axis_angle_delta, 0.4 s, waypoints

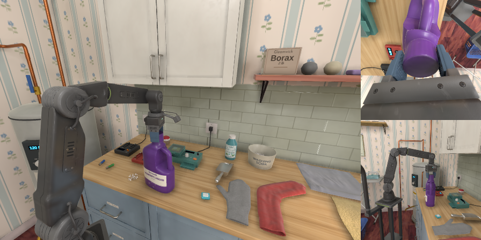R 366 158 270, 0 0 -100, -70 -71 0, 57. Camera 75 -424 552, 56 77 -30, 81 -59 0

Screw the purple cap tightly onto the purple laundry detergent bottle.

position: 0.0 0.0 -0.6; rotation: 0.00 0.00 -1.00 52.9; gripper: 4.7
